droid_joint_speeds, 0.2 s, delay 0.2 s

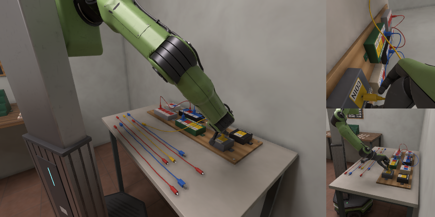R joints -35 55 68 29 -10, 321 -555 890, 61 -45 -65, 62 78 3, 13, tips 15 27 125, 15 68 125, 6 43 74, -10 40 66. Torso joints 867. Base. Camera -375 -604 1258, 83 44 -36, 46 -89 -2

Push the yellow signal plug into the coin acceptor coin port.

[0.01, 0.00, -0.01, 0.00, 0.00, 0.86, 0.000, 0.000, 0.000, 0.000, 0.000, 0.000, 0.000, 0.000, 0.000, 0.000, 0.000, 0.000, 0.000, 0.000, 0.000, 0.00]
